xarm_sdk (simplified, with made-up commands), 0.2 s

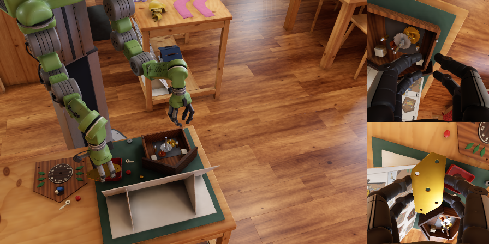R 563 -325 197, 1 -1 -100, -97 25 -1, 51, tips 19 -33 147, 18 34 146, -18 33 146, -18 -34 146. L 572 101 159, 19 -6 -98, 28 96 -1, 20, tips 18 18 147, 18 -18 147, -18 -18 147, -18 17 146. Base. Camera 1287 -716 1277, -45 53 -72, 74 68 3
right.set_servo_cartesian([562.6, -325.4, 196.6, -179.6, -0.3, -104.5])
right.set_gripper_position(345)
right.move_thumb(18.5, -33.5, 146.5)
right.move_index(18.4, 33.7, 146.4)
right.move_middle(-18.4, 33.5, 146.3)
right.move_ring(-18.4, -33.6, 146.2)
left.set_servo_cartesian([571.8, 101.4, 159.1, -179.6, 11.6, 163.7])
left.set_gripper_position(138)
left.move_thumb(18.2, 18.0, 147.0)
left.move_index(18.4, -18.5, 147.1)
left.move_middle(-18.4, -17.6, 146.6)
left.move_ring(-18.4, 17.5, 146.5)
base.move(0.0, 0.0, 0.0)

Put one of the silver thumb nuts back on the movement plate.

right.set_servo_cartesian([562.7, -285.5, 191.8, -179.8, -0.1, -104.5])
right.set_gripper_position(243)
right.move_thumb(18.5, -18.1, 143.3)
right.move_index(18.4, 9.0, 139.8)
right.move_middle(-18.4, 9.4, 139.8)
right.move_ring(-18.4, -9.4, 139.6)
left.set_servo_cartesian([575.0, 158.2, 163.4, -179.9, 11.3, 163.7])
left.set_gripper_position(139)
left.move_thumb(18.2, 18.4, 147.3)
left.move_index(18.4, -18.3, 147.1)
left.move_middle(-18.4, -17.5, 146.9)
left.move_ring(-18.4, 17.3, 146.8)
base.move(0.1, 0.0, 0.0)
